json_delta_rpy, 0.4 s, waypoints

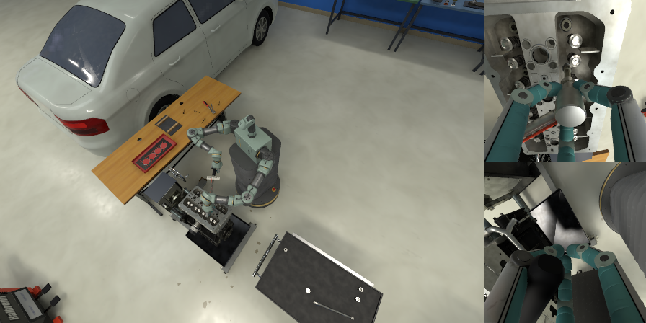R 379 -105 894, 21 0 -98, -69 71 -15, 5, tips 0 -11 146, 9 5 147, -9 5 147. L 646 196 976, 19 4 -98, 70 70 16, 15, tips 0 21 146, 11 -6 145, -13 -5 145. Base. Camera 616 780 2515, -25 -43 -87, -78 62 -9

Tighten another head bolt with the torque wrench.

{"right": {"position": {"x": -42.1, "y": 41.1, "z": -4.0}, "rotation": {"roll": -0.1, "pitch": -0.1, "yaw": -5.8}, "grip": 0.03, "thumb": {"thumb_x": -1.0, "thumb_y": 21.0, "thumb_z": -9.8}, "index": {"index_x": 0.1, "index_y": -0.1, "index_z": -0.5}, "middle": {"middle_x": 0.1, "middle_y": 0.1, "middle_z": 0.0}}, "left": {"position": {"x": 0.2, "y": -1.2, "z": -0.3}, "rotation": {"roll": 0.7, "pitch": 0.2, "yaw": -6.6}, "grip": 0.18, "thumb": {"thumb_x": 1.0, "thumb_y": -34.9, "thumb_z": -23.0}, "index": {"index_x": -27.9, "index_y": 29.1, "index_z": -31.9}, "middle": {"middle_x": 29.0, "middle_y": 16.0, "middle_z": -23.0}}}
